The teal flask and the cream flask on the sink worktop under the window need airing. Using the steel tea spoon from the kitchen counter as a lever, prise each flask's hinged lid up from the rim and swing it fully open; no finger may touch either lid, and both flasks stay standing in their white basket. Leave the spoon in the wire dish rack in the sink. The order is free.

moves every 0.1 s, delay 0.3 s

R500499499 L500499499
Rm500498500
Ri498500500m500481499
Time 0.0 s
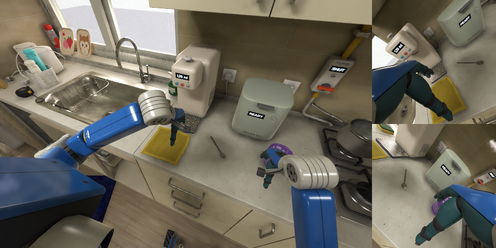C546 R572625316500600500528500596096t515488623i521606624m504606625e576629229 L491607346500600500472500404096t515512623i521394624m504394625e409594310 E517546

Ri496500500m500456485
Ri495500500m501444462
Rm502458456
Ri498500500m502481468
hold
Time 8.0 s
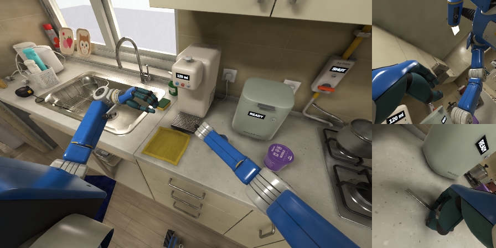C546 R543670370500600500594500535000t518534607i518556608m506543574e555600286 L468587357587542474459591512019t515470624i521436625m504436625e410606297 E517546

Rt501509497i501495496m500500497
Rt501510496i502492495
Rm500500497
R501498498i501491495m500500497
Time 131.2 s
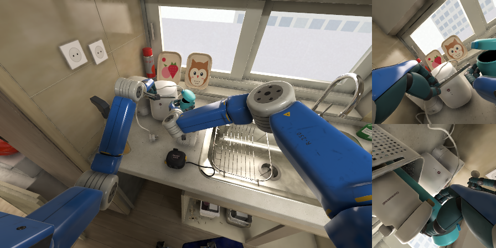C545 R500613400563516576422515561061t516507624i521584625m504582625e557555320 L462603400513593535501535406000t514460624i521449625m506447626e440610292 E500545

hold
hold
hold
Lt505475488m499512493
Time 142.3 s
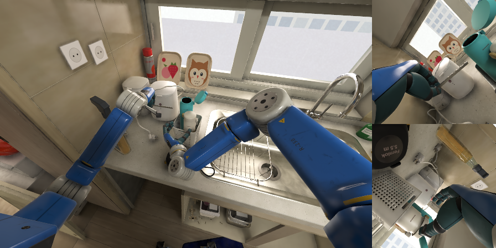C545 R495625368540506591408502540075t515502625i521592625m504592625e558560320 L459607390493591542488541409000t515460623i521448625m505448625e420609286 E500545

hold
hold
hold
R504500505 L505502497
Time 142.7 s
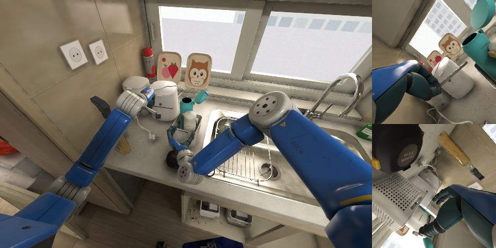C545 R498628367535504593406500535075t515502625i521592625m504592625e561562320 L459607389493591541488540409000t516461624i521448625m505448625e420609286 E500545

R508501511501499500500 L508505496
R511501518 L511507496
R513502521500499500500 L513506496499500501500
R512501522e494496501 L511505496
R510501519 L507503497
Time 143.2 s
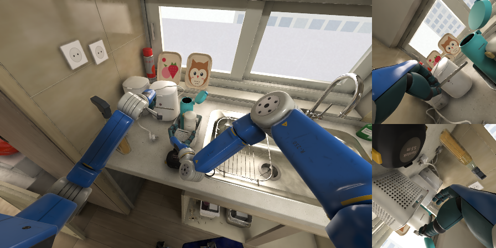C545 R500628370535503594406500535075t515502625i521592625m504592625e562562320 L461608389493591541489540409000t516461624i521448625m505448625e421610285 E500545

R508500517 L504502497
R507501514
R505501510
R503500505 L501501499
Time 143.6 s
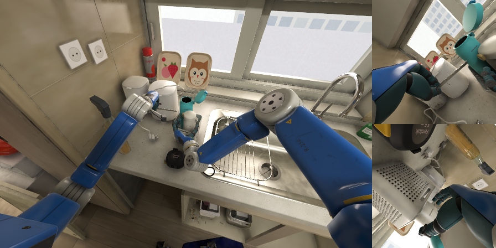C545 R503628380534503594406500534075t515502625i521592625m504592625e564559320 L464610388493591540488540409000t516461624i521448625m505448625e423611285 E500545

R503500502
hold
hold
hold
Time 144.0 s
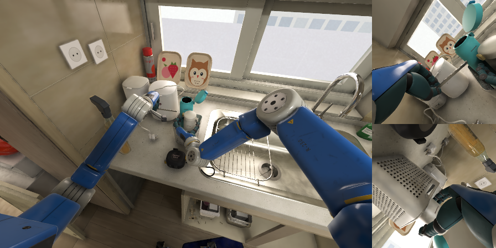C545 R505628384534503594406500534075t515502625i521592625m504592625e565560320 L464610387493591540488539409000t516461624i521448625m505448625e423611285 E500545

Rt500503500i500495500m500495500
hold
Ri500495500m500495500
Rt500502500i500495500m500495500
Rt500503500i500495500m500495500
Ri500495500m500495500
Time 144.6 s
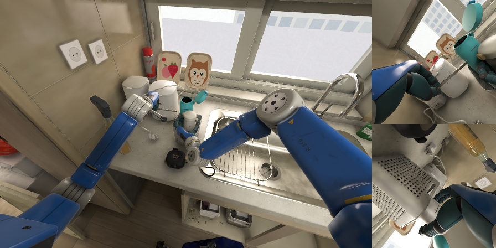C545 R505628384534503594406500534070t515504625i521588625m504589625e566560320 L464610387493591540488539409000t516461624i521448625m505448625e423611285 E500545

Rt500503500i500495500m500495500
Rt500503500i500495500m500495500
Ri500495500m500495500
Rt500498500i501500500m500495500
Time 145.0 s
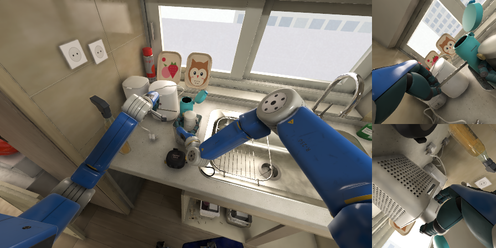C545 R505628384534503594406500534062t515506625i521583625m504583625e565560320 L464610387493591540488539409000t516461624i521448625m505448625e423611285 E500545

Rt500510499i500493499m500497499
Rt501524497i500486498m500494498
Rt502535494i499479496m500491497
Rt502532494m500490497
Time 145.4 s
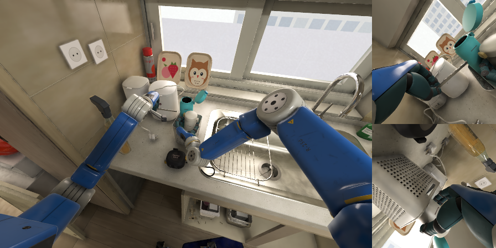C545 R505628384534503594406500534057t516506625i521579625m504578626e566560320 L464610387493591540488539409000t516461624i521448625m505448625e423611285 E500545

Rt502534493i499476495m501486497
hold
hold
hold
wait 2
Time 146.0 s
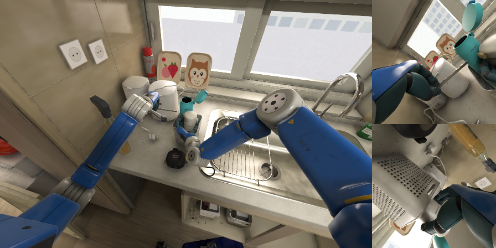C545 R505628384534503594406500534053t515510625i521578625m504578625e566560320 L464610387493591540488539409000t516461624i521448625m505448625e423611285 E500545

L505500499499501503500
L510500498499502506500
L515501498498503509500e496490506
L518502498497503511500e498489509
L517503499497503510500
L514506499497502507500
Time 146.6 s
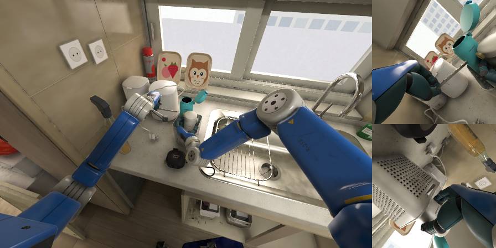C545 R505628384534503594406500534053t515510625i521578625m504578625e566560320 L466610387490591540485538409000t516461624i521448625m505448625e424610287 E500545

L509508498
L507509498
L506508498500501499500
L506504498
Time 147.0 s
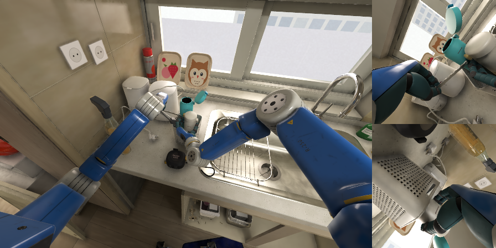C545 R505628384534503594406500534053t515510625i521578625m504578625e565560320 L471612387479591536477532408000t516461624i521448625m505448625e426607291 E500545

L505502499500500499500
L504502499
L503501499t503481492
hold
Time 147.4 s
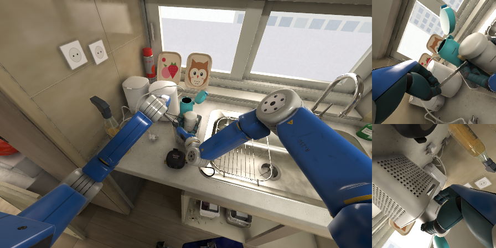C545 R505628384534503594406500534053t515510625i521577625m504578625e565560320 L473614387479591536476531408000t516461624i521448625m505448625e427608291 E500545

hold
hold
L500502499500500497500
L499504499500500494500
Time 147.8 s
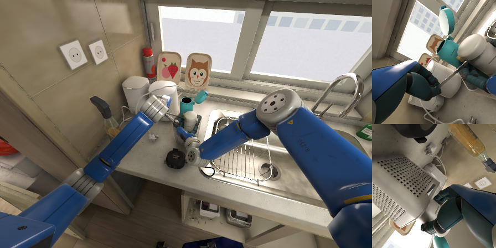C545 R505628384534503594406500534053t515510625i521577625m504578625e565560320 L474615387480591536477531408000t515461624i521448625m505448625e428608291 E500545

L498507499499500491500
L498509499499500489500
L498510499499500487500
L498510499499500487500
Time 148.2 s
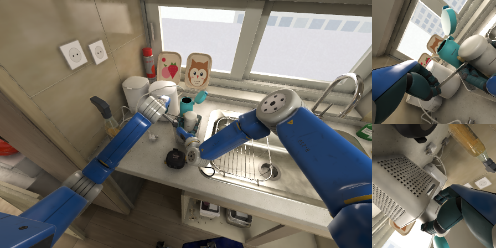C545 R505628384534503594406500534053t515510625i521577625m504578625e565560320 L474616387485592536479532408000t515461624i521448625m505448625e427609289 E500545

L499510499499500487500
Rt503534493 L499511499499500487500
L500511499499500487500
L501510499499500487500
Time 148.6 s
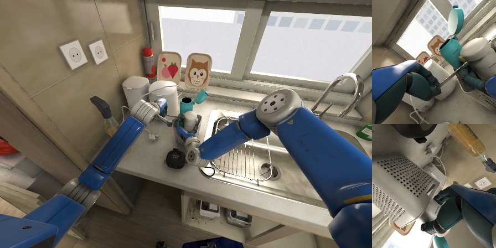C545 R505628384534503594406500534053t515510625i521577625m504578625e565560320 L473620387503594534485534407000t515461624i521448625m505448625e426613285 E500545

L501510499499500487500
L501509499499500488500
L501510498498500488500
L502510498498500487500
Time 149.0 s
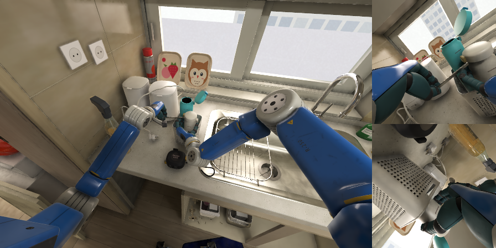C545 R505628384534503594406500534053t515510625i521577625m504578625e565560320 L473624387521592533492535407000t515461624i521448625m505448625e426616280 E500545

L503511499499500487500
L504511499499500487500
L504510498499500488500
L504509498499500490500
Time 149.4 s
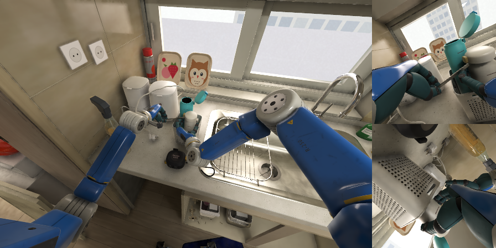C545 R505629384534503594406501534052t515510625i521577625m505578626e565560320 L473627387536588531498534406000t515461624i521448625m505448625e426618276 E500545

L504507498499500493500
L504505498500500496500
hold
Rt504535493i500478495m497488497
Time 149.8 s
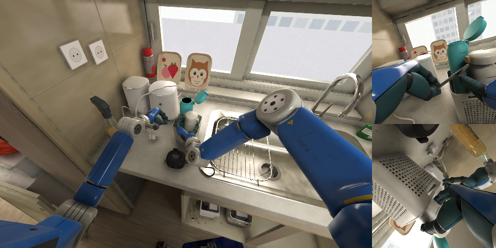C545 R505629384534503594406501534052t515509625i521577625m506577626e565560320 L474631387552580530504533406000t515460623i521448625m505448625e426620273 E500545

hold
hold
L504503498500501499500
L504503498
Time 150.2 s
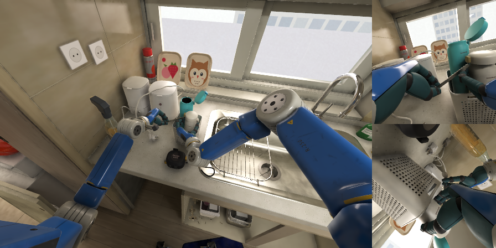C545 R505629384534502594406502534052t516509625i520577625m506577626e565560320 L475632387554579530505533406000t515460623i521448625m505448625e426621273 E500545

L504503498500500499500
L505503498
L504502499
L503501499
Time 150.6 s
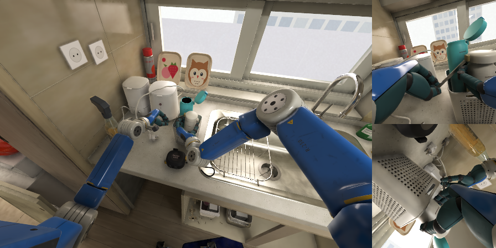C545 R505628384534503594406501534052t517509625i520577625m503576626e565560320 L475633387555578530505532406000t515460623i521448625m505448625e426621272 E500545

L502500498500500500500
Rt501535493m500489497 L502500498
hold
L501498500500500504500
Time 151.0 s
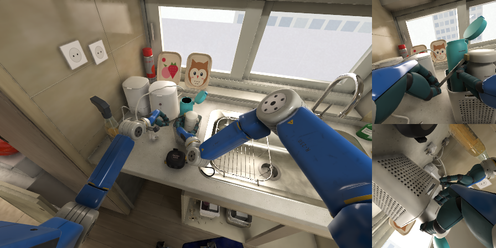C545 R505628384534503594406500534052t517509625i520577625m503576626e565560320 L476633387555578530506532406000t515460623i521448625m505448625e427621272 E500545

L500495500500500508500
L498491501500499513500
L496488501500498516500
L498486501501499518500
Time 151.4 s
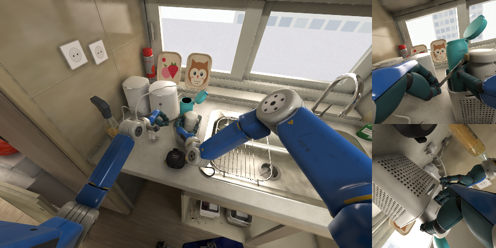C545 R505628384534503594406500534052t516509625i520577625m503576626e565560320 L475633387553580530505532405000t515460623i521448625m505448625e427621273 E500545

L500486499501499518500
L502486498502500518500
L503487498502500518500
L503486498502500518500
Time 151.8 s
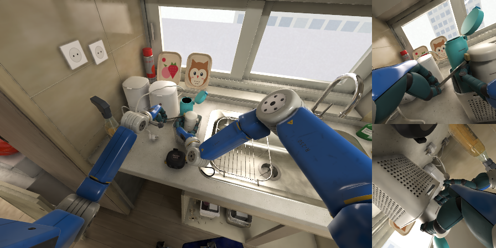C545 R505628384534503594406500534052t516509625i520577625m503577626e565560320 L473628388532589531499533406000t515460623i521448625m505448625e427619277 E500545

Rt501535493 L503486498502500518500
L503486498502500518500
L503487498501500518500t504481493
L503488497501500518500
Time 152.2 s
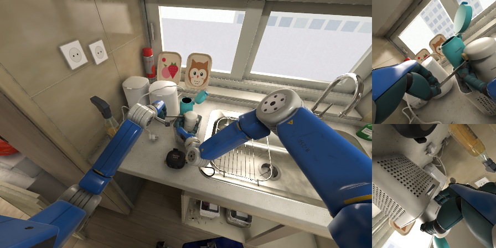C545 R505628384534503594406500534052t516509625i520577625m503577626e565560320 L472622388508594534491535407000t516460623i521448625m505448625e427615282 E500545

L504487498502500518500
L504488498502500516500
L503491498501500514500
L502494498500500510500e490492505
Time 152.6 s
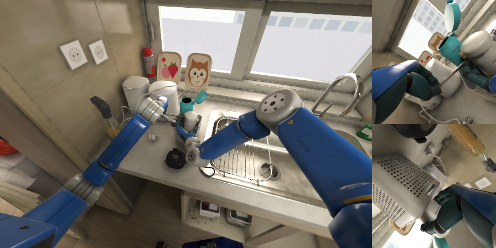C545 R505628384534503594406500534052t516509625i520577625m503577626e565560320 L472616387483592536482533407000t516461624i521448625m505448625e428611288 E500545

Rt500535493 L502496499500500506500
hold
R501500499 L501500499
hold
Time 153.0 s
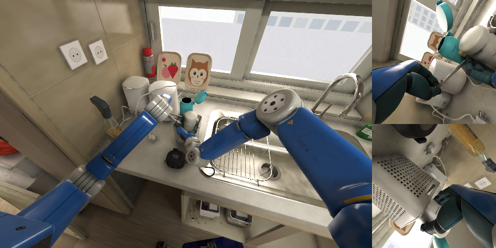C545 R505628384534503594406500534052t516509625i520577625m503577626e565560320 L472612387467587537476530408000t516461624i521448625m505448625e429607293 E500545

hold
hold
L502502499500501499500
L503504500500502497500
L504506501500503495500
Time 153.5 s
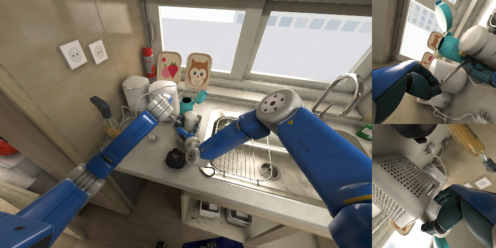C545 R505628384534503594406500534052t515509624i520577625m503577626e565560320 L472612387466587537475530408000t516461624i521448625m505448625e429606293 E500545

L504507501499503494500
L504507500499502494500
L505507499499501494500
L504506499500501493500
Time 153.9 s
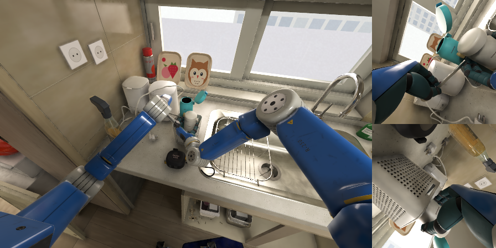C545 R505628384534503594406500534052t515509624i520577625m503577626e565560320 L473614388472588538474531409000t516461624i521448625m505448625e428607292 E500545

L502507499499500491500
L500508498499500489500
L500508499499500489500
L500508499499500489500
